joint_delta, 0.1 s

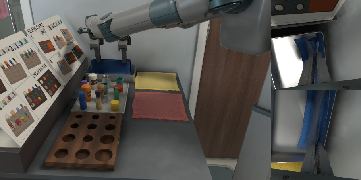R joints 67 -15 -74 42 39 -90 6, 735 101 100, 25 -23 -94, 71 -62 34, 7. L joints 67 21 -65 46 71 -68 -112, 846 216 99, 25 -24 -94, 71 -62 34, 8. Torso joints 795. Base. Camera -319 894 571, 68 -57 -46, -64 -77 1

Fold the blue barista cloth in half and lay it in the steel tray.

R491493496508494495514501 L484526501543497499515499 B500500500
